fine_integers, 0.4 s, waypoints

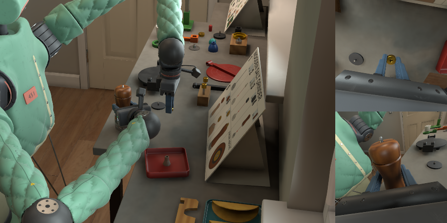R 458 16 84, -57 80 -19, 81 58 0, 48. L 608 64 71, 0 0 -100, 1 -100 0, 23. Camera 902 -1561 1020, -16 85 -50, 98 19 2
45756,1577,8364,-8314,-16165,-6814,4836,60843,6366,7110,31403,79,-49,2251

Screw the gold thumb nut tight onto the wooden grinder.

45715,1584,8357,-8314,-16166,-6812,3761,52490,3321,18800,30909,5567,-97,1469
